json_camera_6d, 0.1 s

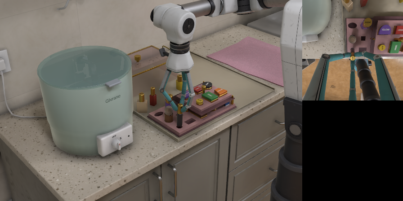R 93 22 1478, 3 86 51, 99 -11 12, 12, tips 0 -12 199, 11 6 199, -11 7 199. Base. Camera 879, -4 -86 -51
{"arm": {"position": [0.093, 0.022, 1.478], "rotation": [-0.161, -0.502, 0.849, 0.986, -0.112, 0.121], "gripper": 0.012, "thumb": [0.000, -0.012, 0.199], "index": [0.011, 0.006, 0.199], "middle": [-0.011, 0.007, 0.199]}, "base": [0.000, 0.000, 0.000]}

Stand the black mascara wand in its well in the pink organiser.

{"arm": {"position": [0.093, 0.028, 1.481], "rotation": [-0.161, -0.503, 0.849, 0.986, -0.112, 0.121], "gripper": 0.000, "thumb": [0.000, 0.000, 0.195], "index": [-0.007, -0.003, 0.191], "middle": [0.006, -0.003, 0.192]}, "base": [0.000, 0.000, 0.000]}
